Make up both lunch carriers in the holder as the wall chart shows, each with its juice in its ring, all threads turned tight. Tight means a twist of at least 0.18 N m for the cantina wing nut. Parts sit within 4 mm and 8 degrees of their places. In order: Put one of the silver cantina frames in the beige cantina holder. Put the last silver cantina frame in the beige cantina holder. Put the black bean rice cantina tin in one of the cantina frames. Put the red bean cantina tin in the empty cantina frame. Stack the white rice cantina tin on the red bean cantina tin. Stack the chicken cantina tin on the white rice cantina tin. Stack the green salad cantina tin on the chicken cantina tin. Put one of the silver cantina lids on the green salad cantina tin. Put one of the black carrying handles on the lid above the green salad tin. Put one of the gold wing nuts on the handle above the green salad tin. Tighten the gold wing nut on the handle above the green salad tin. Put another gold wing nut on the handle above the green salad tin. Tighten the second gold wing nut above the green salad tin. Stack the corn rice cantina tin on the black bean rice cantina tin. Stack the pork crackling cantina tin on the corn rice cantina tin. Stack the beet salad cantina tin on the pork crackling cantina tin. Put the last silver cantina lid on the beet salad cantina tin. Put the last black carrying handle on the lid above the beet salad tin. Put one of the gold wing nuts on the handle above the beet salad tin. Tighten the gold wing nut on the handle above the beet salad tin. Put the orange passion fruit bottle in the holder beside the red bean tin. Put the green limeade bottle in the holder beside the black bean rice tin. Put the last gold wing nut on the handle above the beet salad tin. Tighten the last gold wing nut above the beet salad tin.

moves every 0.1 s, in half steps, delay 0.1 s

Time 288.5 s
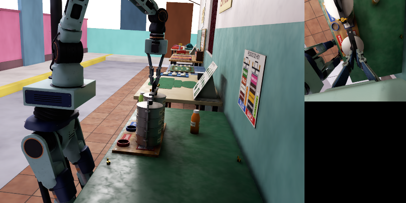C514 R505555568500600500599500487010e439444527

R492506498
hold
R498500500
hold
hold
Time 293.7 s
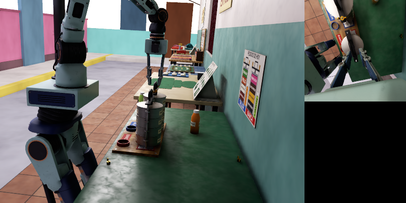C514 R511555567500600500599500487030e445443527

B513500500
hold
hold
hold
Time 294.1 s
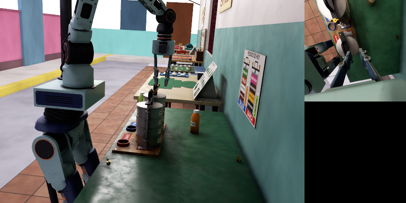C514 R514555566500600500599500487030e448443527

hold
hold
R520514492500498498500
R545530484499494494500
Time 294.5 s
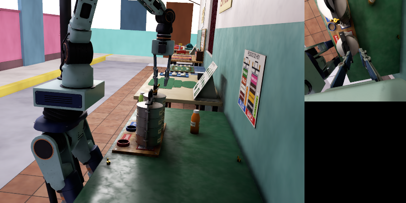C514 R515556566501600500599499487030e450444526

R569546479499490494500
R580554474500488492510
R587560471498488491500
R587560471498488491500
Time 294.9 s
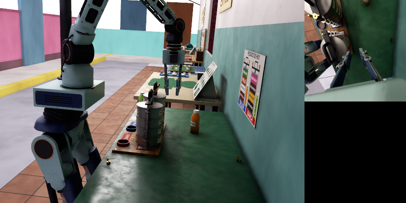C514 R532568560505600500600495496040e465453520

R587562471498488491500e568556475
R587562469498488489500e563558476
R587562471498490489500e559558483
R587562471498490489500e556560489
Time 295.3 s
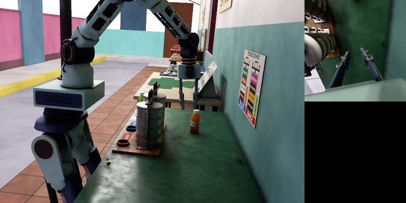C514 R551581554510599499599490504040e480466515

R587564471498488489500e554564490
R587562469498488489500e551564494
R587560469496488491500e548568495
R587560469496488491500
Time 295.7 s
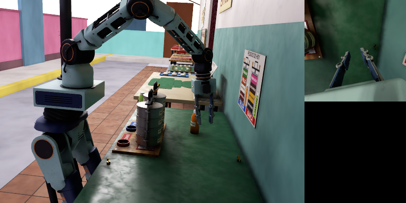C514 R569595547515599499598485513040e492481513

R587562471498490491500
R587562469497490493500
R589562470497488495500
R587560471497488495500
